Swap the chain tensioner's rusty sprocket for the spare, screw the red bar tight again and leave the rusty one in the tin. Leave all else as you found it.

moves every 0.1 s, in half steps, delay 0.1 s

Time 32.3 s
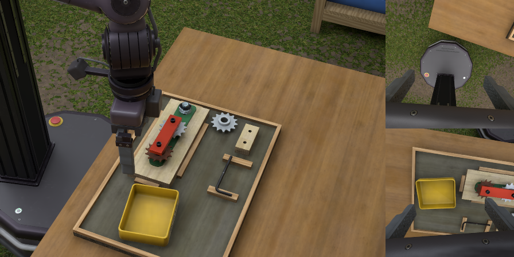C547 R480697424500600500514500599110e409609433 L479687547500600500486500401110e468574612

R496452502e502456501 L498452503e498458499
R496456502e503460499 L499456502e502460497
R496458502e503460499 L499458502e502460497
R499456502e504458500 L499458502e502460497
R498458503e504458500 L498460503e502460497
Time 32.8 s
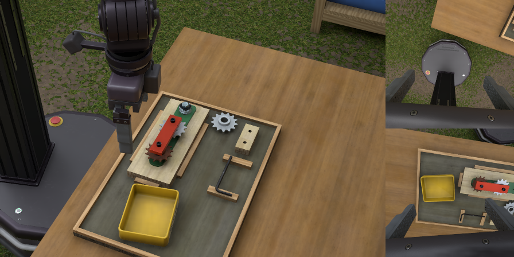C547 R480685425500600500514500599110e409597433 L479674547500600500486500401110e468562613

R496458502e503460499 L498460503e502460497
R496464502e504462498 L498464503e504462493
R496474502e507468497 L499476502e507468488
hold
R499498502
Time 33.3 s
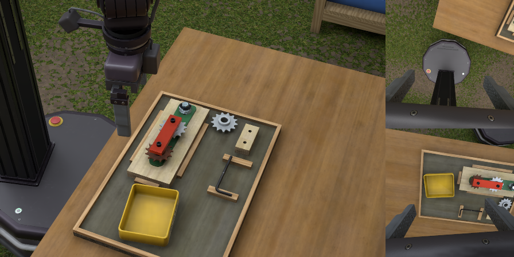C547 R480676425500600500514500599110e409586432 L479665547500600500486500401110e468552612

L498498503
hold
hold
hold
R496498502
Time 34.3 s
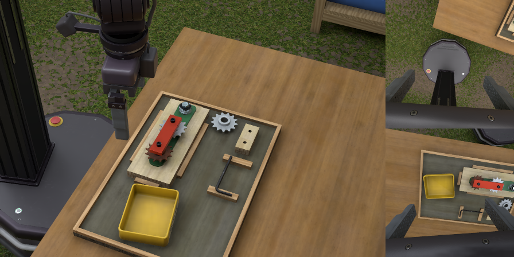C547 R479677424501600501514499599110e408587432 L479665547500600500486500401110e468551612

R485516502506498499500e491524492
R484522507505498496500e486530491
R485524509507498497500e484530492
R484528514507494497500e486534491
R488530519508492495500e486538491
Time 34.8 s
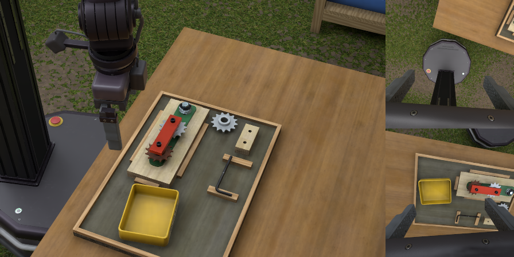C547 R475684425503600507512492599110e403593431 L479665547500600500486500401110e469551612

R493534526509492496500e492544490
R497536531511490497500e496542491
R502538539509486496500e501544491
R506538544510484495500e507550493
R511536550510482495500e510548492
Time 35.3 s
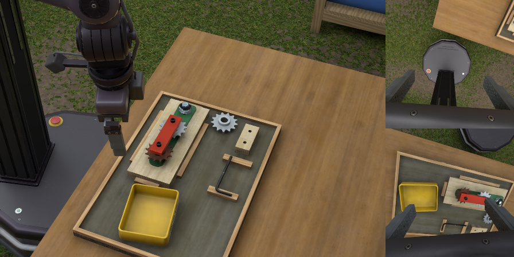C547 R475694433505598517500483598110e401603428 L479665547500600500486500401110e469551612

R515532555508480495500e519544493
R518530558508476495500e525538494
R521528560506474494500e529536495
R522524559506474494500e533538497
R523518557503472495500e535536496
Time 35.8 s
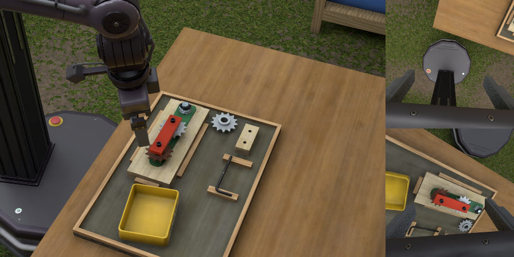C547 R481704448505596526478476594110e406614427 L479665547500600500486500401110e469551612

R524516555502470494500e539530498
R524510553499468494500e543520499
R522506547496468495500e548504499
R522502540494470494500e547492501
R520500532492470495500e546488503
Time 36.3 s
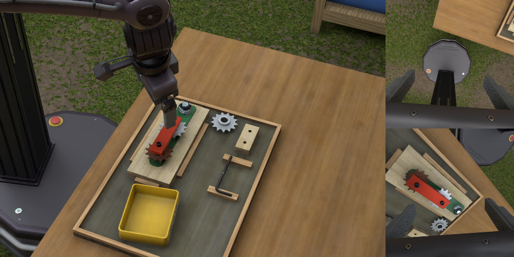C547 R488707462501596526450478584110e417620427 L479665547500600500486500401110e469551612

R516500524490470496500e545488504
R514496518489472495500e540484504
R512494510489474495500e536480504
R511492505488476497500e533480507
R510492499488478497500e531476508
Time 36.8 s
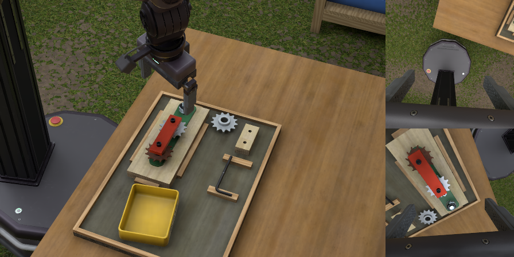C547 R492707467499599517428488568110e427616428 L479665547500600500486500401110e468551612

R509492494488480497500e529476511
R508490491487484499500e525478506
R506490490488486497500e519480507
R505490492489488498500e516478505
R504490490491490499500e515484507
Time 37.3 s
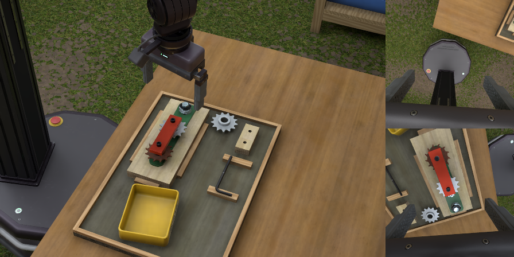C547 R495705464500600505417497556110e434609430 L479665547500600500486500401110e469551611

R503490492493492500500e515484507
R500492496496496500500e508492503
R501494498497498498500e507492504
Re507494504
hold
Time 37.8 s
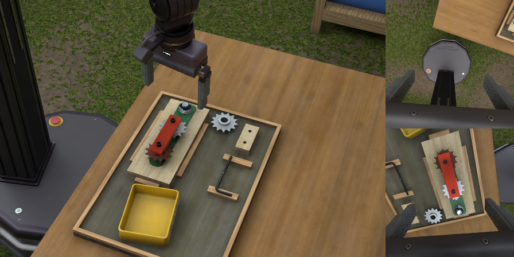C547 R496704462500600500414500552110e435606431 L479666547500600500486500401110e468551612

hold
hold
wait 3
R495496504
hold
hold
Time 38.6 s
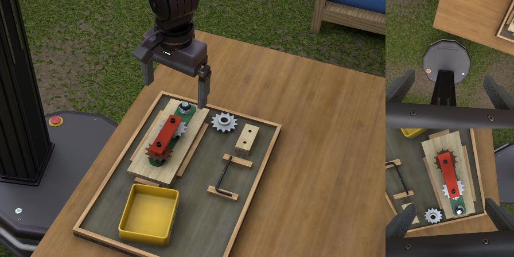C547 R496703462500600500414500552110e435606431 L479665547500600500486500401110e468552612

R499500502499502502460
R499510502499512502460
R499522502500524500460
R499532502500538500500
R499538502500548500460e510528499
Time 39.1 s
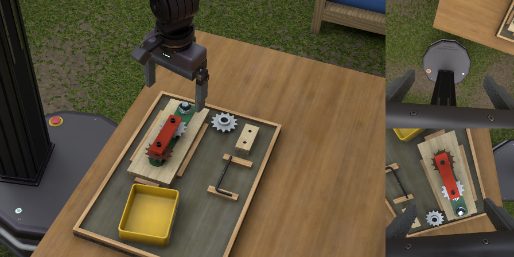C547 R496706462500600500420500560099e437606431 L479665547500600500486500401110e468552612

R499532502498540499460 Le505500496
R497522501500524500460
R499506502500510500461
R498498503
hold
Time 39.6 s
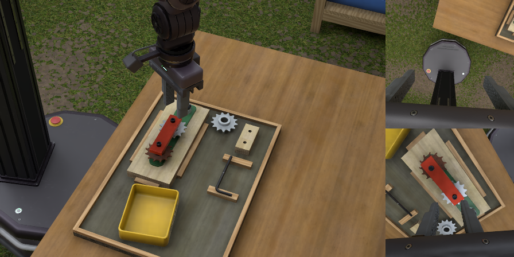C547 R496713462499600500441500581027e438612431 L479665547500600500486500401110e469551612

hold
R496504502500520500500
R495512504500544500500
R495520508498568499500e508508503
R496526510499584497500e510510504
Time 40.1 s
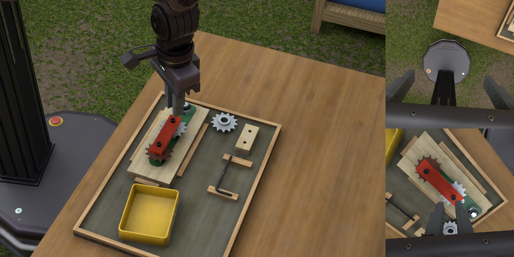C547 R496715462499600500455499589017e438613431 L479665547500600500486500401110e469551612

R495530508501588498500e508514503
R495530508500584500500
R497524505500564500500
R498516503500540500483
R499506502500518500500
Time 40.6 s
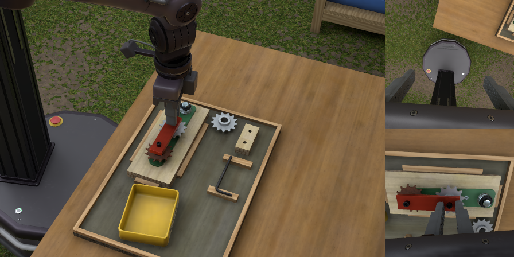C547 R495723464500600500528500596017e440616432 L479665547500600500486500401110e469551611

hold
hold
hold
hold
hold
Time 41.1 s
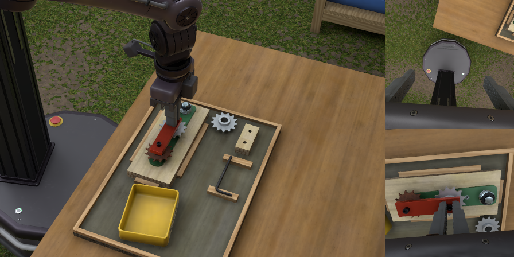C547 R495724464499600500536500593008e440617432 L479665547500600500486500401110e469551611

hold
R498498503498452499500
R498498503498412499500e506492502
R498498503500436500500
hold
hold
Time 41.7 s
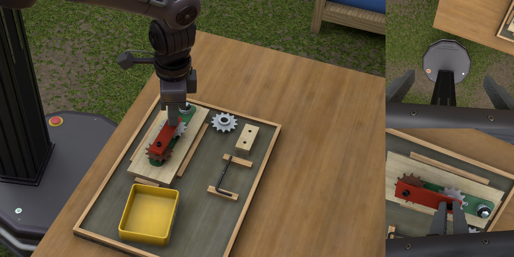C547 R495724464500600500493500600008e441616432 L479665547500600500486500401110e469551612

hold
R496498502500460500500
R496498502500422500500
R497498501500412500500
R497498501500416500500
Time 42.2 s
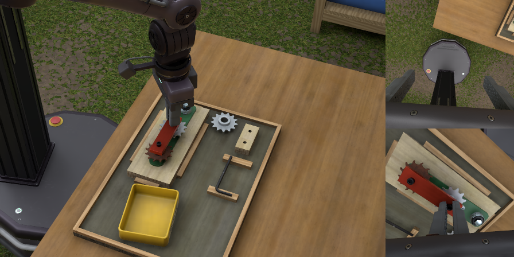C547 R495724464500600500457500590008e441615432 L479665547500600500486500401110e469551612

R499498502500448500500
R499498502500482500500
hold
hold
R497498501500502500510
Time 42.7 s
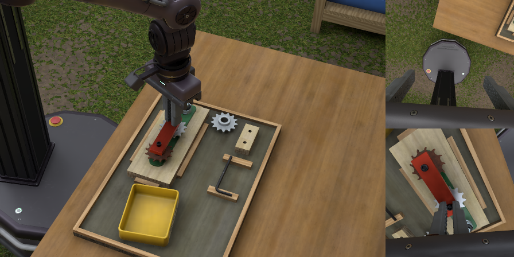C547 R495724464500600500430500572008e441615432 L479665547500600500486500401110e469551612

R497498501500502500508
hold
hold
hold
hold
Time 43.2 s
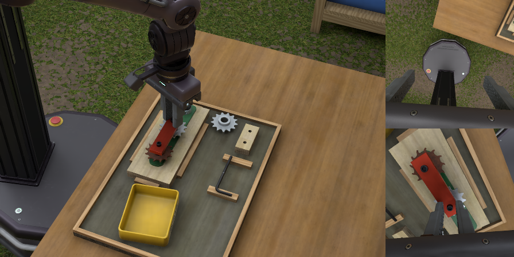C547 R495724464500600500431500572018e441615432 L479665547500600500486500401110e469551612

R498496503500502500500
R499482502500516500500
R498468496500534500500
R489472479500554500500
R482482461500570500500
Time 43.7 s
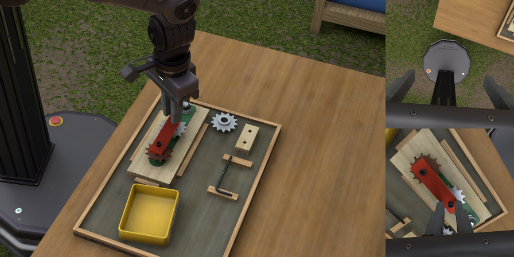C547 R494720463500600500445500584016e439614431 L479665547500600500486500401110e469551612

R479490451500578500500
R478498448500578500500
R479508454497576501500
R483516463497570501500
R491522480500552500500
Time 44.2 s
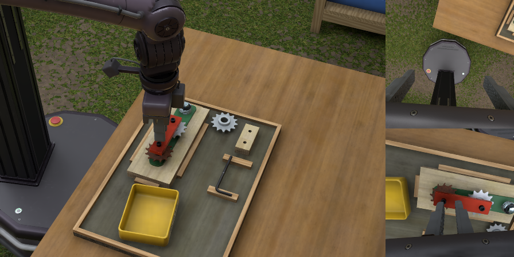C547 R489720449500600500515500599016e428616428 L479665547500600500486500401110e469551612

R496522495500532500500e511504502
R498514503500514500500e511500502
Re506500502
hold
hold
R499498502500500500484
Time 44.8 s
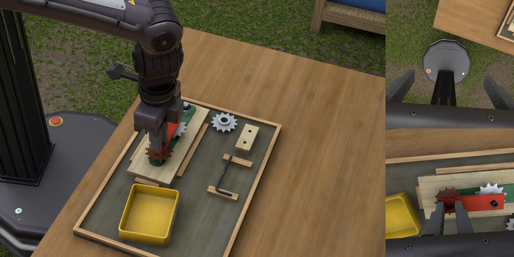C547 R488724448500600500536500593016e428617428 L479665547500600500486500401110e469551612

hold
hold
R498496503
R496496502498500499500
hold
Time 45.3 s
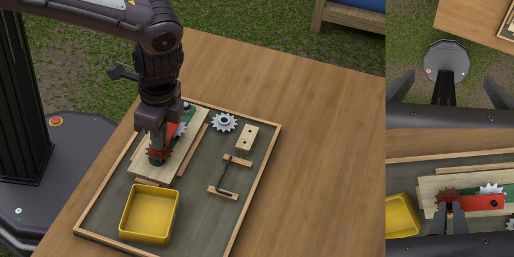C547 R489724448500600500536500593008e428617428 L479665547500600500486500401110e469551612

hold
hold
hold
R498496503500456500500
R498496503500410500500
R499496502500396500500e509492501
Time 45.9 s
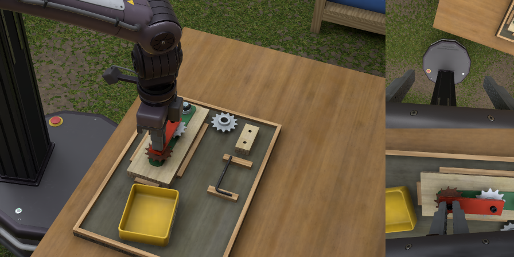C547 R488724448500600500513500599008e427617428 L479665547500600500486500401110e469551612

R499496502500394500500
R499496502500394500500
R499496502500394500500
R499496502500394500500
R499496502498394499500
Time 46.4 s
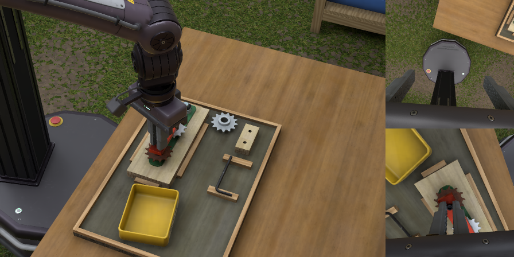C547 R488724448500600500423500563008e428616428 L479665547500600500486500401110e469551612

R499496502498396499500
R499496502500396500500
R499496502500394500500
R499496502500394500500
R499496502498394499500
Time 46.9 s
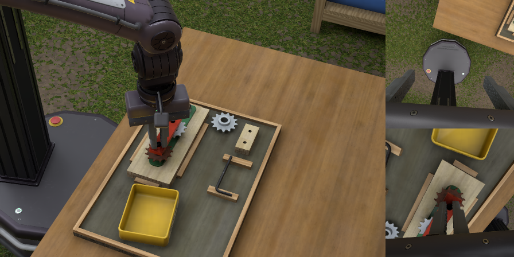C547 R488724448500600500405500468008e428616428 L479665547500600500486500401110e469551612

R499496502498394499500
R499496502500396500500
R499496502500396500500e502504501
R499496502500394500500
R499496502500394500500
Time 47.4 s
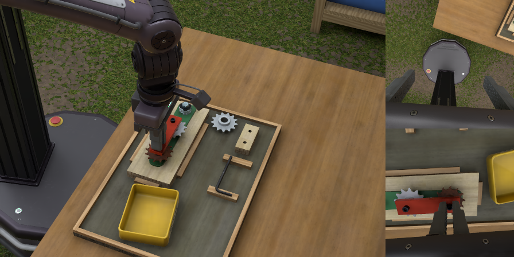C547 R488724448500600500477500403008e428616428 L479665547500600500486500401110e469552612

R499496502500394500500
R500496504500394500500
R500496504500396500500
R498496503500394500500
R498496503500394500500
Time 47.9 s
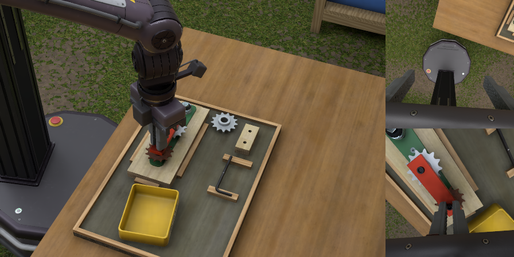C547 R488724448500600499571500429008e429615428 L479665547500600500486500401110e468552612

R498496503500402500500
R498496503502440501500
R498496503502480501500
hold
hold
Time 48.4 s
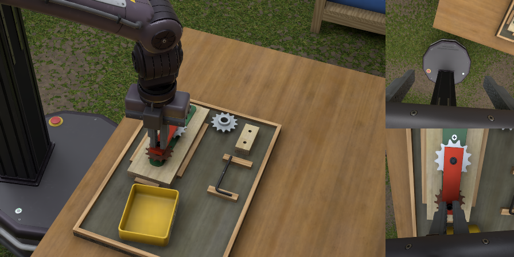C547 R488724448500600500598500479008e429615428 L479665547500600500486500401110e468552612

R498496503500500500510
R498496503500500500508
hold
hold
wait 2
R497500501500508500500
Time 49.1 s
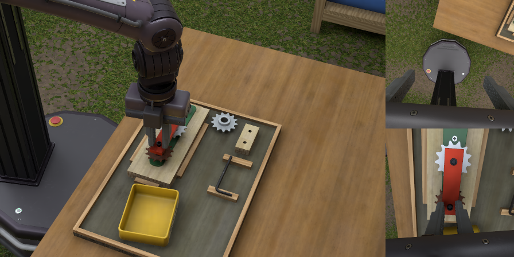C547 R488723448500600500598500479016e429615428 L479665547500600500486500401110e468552612

R497500501500548500500
R499498502498592499500
R499498502498610499500
R498498503500612500500
R499498502500614500500
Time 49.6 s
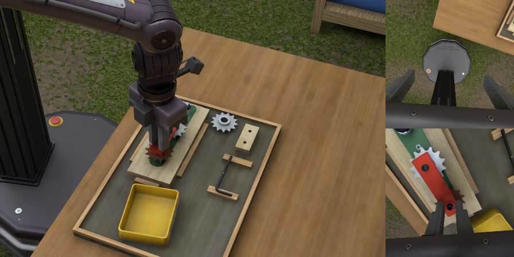C547 R488724448500600500562500422016e428616428 L479665547500600500486500401110e468552612

R497498501500614500500
R497498501500614500500e500500500
R499498502498614499500
R501498503498614499500
R496498502500612500500
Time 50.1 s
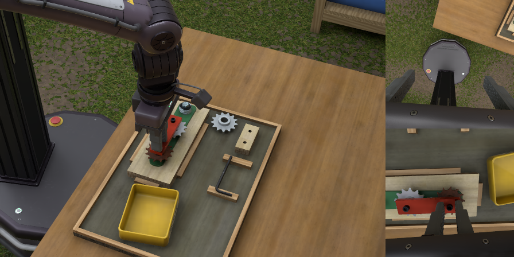C547 R489724448500600500459500409016e427617428 L479665547500600500486500401110e469551612

R497498501500614500500
R499498502500614500500e504502500
R499498502500612500500
R500496504500612500500
R496498502500614500500
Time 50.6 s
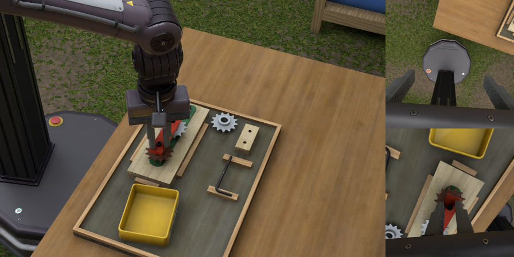C547 R488724448500600500400500494016e427619428 L479665547500600500486500401110e469551612

R499498502498614499500
R499498502500614500500e504500500
R498498503500614500500
R499498502500614500500
R498498503500612500500
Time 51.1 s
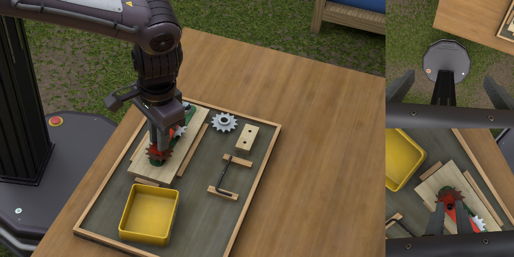C547 R489724448500600500449500586016e426620428 L479665547500600500486500401110e469551612

R499498502500612500500
R496498502500614500500e504500500
R497498501500614500500
R499498502500604500484
R498498503500564500500
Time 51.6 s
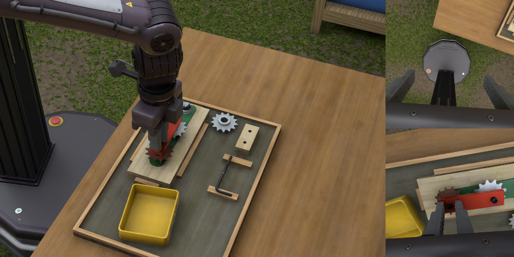C547 R488724448500600500552500586016e426621428 L479665547500600500486500401110e469552612

R498498503500522500500
R499498502
hold
hold
R499498502500492500500
R499498502500452500500
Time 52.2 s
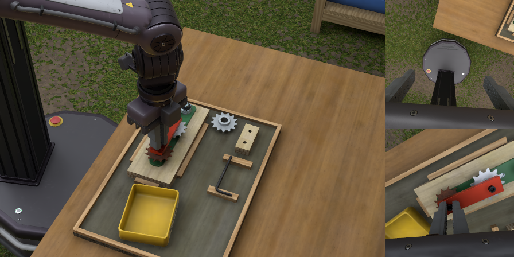C547 R488724448500600500567500574008e426621428 L479665547500600500486500401110e469552612

R499498502500408500500
R499498502500390500500
R499498502501388498500e504494500
R499498502501386498500
R499498502498386499500
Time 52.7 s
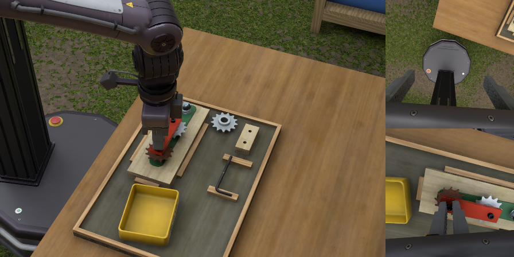C547 R488724448500600500493500600008e426621428 L479665547500600500486500401110e469551612

R499498502498386499500
R499498502500386500500e507490500
R498498503500388500500
R498498503500386500500
R498498503500386500500
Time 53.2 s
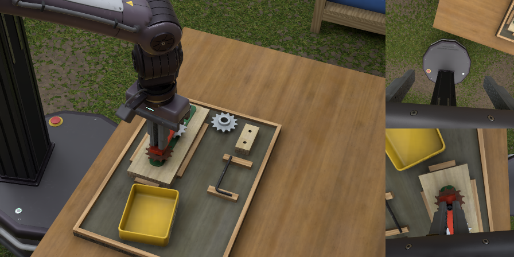C547 R488724448500600500408500540008e427619428 L479665547500600500486500401110e469552612

R498498503500386500500
R498498503500386500500
R498498503500386500500
R498498503500386500500e509492501
R498498503500386500500
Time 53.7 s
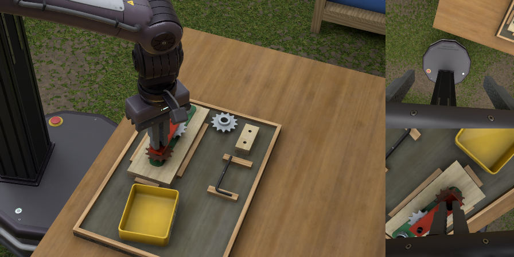C547 R489724448500600500422500437008e427619428 L479665547500600500486500401110e469551612

R498498503500386500500
R496498502500386500500
R496498502500386500500
R496498502500388500500e509492501
R496498502500388500500
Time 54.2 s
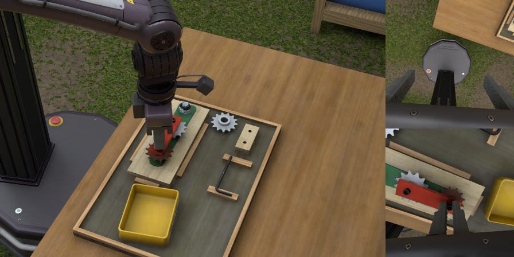C547 R489724448500600500521500402008e427617428 L479665547500600500486500401110e469551612

R496498502500386500500
R497498501499386502500
R497498501499394502500
R497498501500434500500
R497498501500478500500
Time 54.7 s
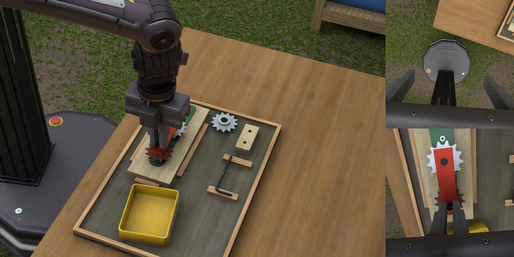C547 R488724448500600500596500471008e428616428 L479665547500600500486500401110e469551612

hold
hold
R497498501500500500510
R497498501500500500508
hold
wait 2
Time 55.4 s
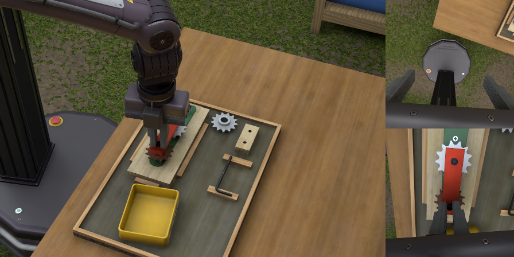C547 R488724448500600500598500481015e427616428 L479665547500600500486500401110e469551612

hold
R500498504499526502500
R500498504500574500500e509500501
R499498502500604500500
R499498502500612500500
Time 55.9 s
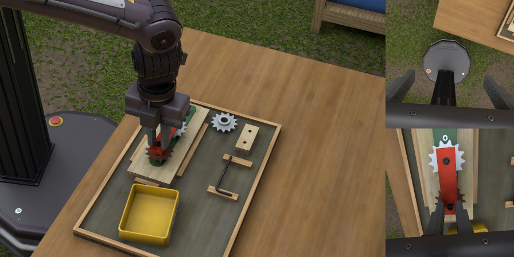C547 R488724448500600500590500455016e428616428 L479665547500600500486500401110e469551612

R499498502500614500500
R499498502498614499500
R496498502498612499500e503500499
R498498503500612500500
R501498503500614500500
